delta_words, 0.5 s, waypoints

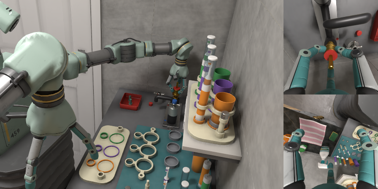R -159 444 434, 0 100 0, 37 0 93, 142, tips 0 -82 147, 71 41 147, -71 41 147. L 229 723 1218, 0 100 0, -98 0 -17, 27, tips 0 20 146, 19 -11 146, -20 -11 146. Base. Camera 841, 3 53 85, 100 -7 0

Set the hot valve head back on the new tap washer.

R right 0 tipaway 0 L down 21 cw 19 close 15t500479489i475515485m524515485 B500500500
